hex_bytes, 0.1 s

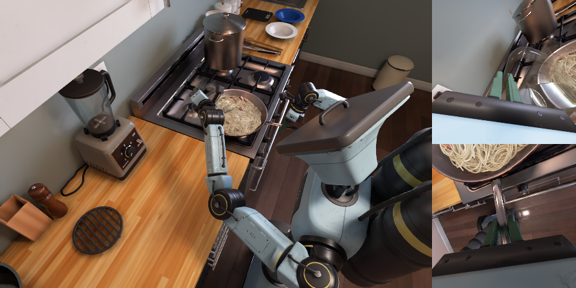R 329 885 794, -32 94 -10, 45 24 86, 19. L -61 698 825, -30 20 93, 60 80 2, 9. Camera 1879, 2 79 62, 100 -2 0

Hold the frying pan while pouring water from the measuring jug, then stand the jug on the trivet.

800800800800800800FFF800800800800800800FFF
